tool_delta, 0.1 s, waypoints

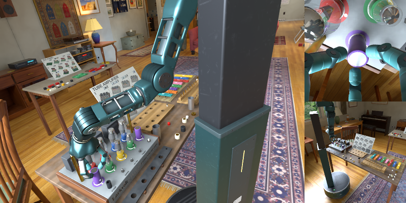R -283 498 488, -1 100 0, 85 1 -53, 31, tips 0 -22 151, 22 13 152, -20 12 152. Base. Camera 627, -6 45 89, 99 12 0

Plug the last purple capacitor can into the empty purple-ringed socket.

R524511445499500501523t500485501i509506500m488506501 B500500500
